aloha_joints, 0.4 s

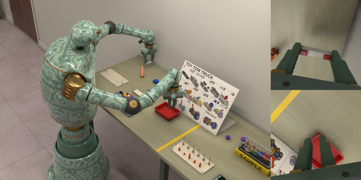R joints 79 8 -53 64 108 -139 -5, 602 -96 151, 0 -1 -100, -98 -18 0, 14. L joints 84 73 -88 74 115 -90 -27, 478 554 66, 0 1 -100, 82 57 1, 55. Torso joints 280. Base. Camera 430 -1685 1410, -2 81 -58, 100 2 0
[1.465, 1.270, -1.541, 1.297, 2.010, -1.572, -0.471, 0.50, 1.381, 0.148, -0.919, 1.113, 1.883, -2.434, -0.079, 0.13, 0.280, 0.000, 0.000, 0.000]

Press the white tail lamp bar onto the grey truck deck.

[1.597, 1.358, -1.504, 1.623, 2.103, -1.814, -0.132, 0.41, 1.381, 0.147, -0.919, 1.113, 1.882, -2.434, -0.079, 0.13, 0.280, 0.000, 0.000, 0.000]
